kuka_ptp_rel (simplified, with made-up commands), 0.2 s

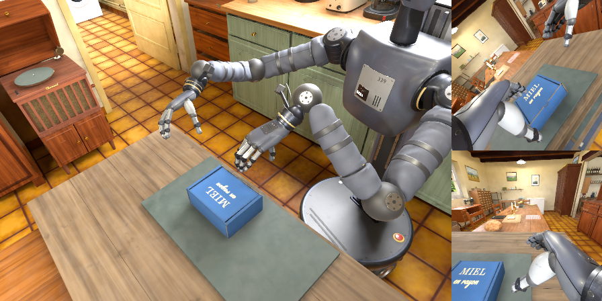R joints 64 37 -40 80 73 -51 34, 714 -158 190, 19 67 -71, 96 2 27, 89, tips 15 -5 125, 21 99 125, 4 99 126, -13 100 121, -28 99 105. L joints 65 17 -48 110 28 -105 51, 569 39 165, 18 -2 -98, -98 9 -18, 90, tips 15 5 124, 21 -100 125, 4 -99 125, -13 -100 122, -27 -98 106. Torso joints 572. Base. Camera 853 574 766, -26 -69 -68, -90 42 -9

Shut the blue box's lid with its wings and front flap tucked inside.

R: PTP_REL {A1 -0.98, A2 2.54, A3 0.98, A4 3.08, A5 0.89, A6 -0.79, A7 0.88}
R: GRIP(89.3)
L: PTP_REL {A1 1.48, A2 3.61, A3 1.53, A4 5.57, A5 4.52, A6 -3.59, A7 1.69}
L: SET_little({little_x -0.5, little_y -1.0, little_z -0.6})
